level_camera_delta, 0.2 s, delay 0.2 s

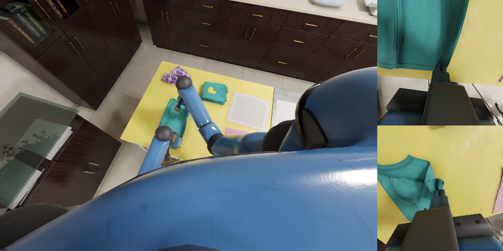R 3 736 431, 11 99 -4, 93 -12 -35, 3. L -73 783 225, 15 99 8, 95 -12 -28, 3. Base. Camera 1647, 0 91 40, 100 0 0

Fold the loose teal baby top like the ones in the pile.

R467495510497485498501 L486498503499500496501 B500500500
